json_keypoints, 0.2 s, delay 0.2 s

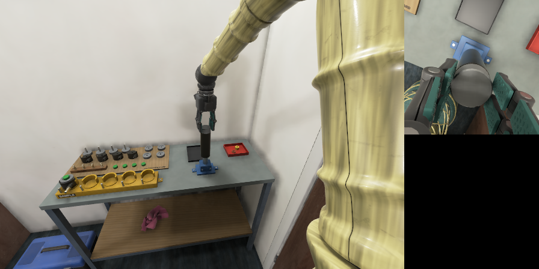R 731 -330 272, 1 0 -100, -15 -99 0, 47. Head -25 31. Camera 130 -37 619, 78 -36 -51, -42 -91 0
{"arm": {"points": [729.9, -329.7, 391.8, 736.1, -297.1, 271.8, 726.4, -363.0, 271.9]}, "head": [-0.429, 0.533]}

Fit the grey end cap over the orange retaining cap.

{"arm": {"points": [730.4, -330.2, 376.6, 735.5, -301.9, 256.6, 727.1, -359.0, 256.7]}}
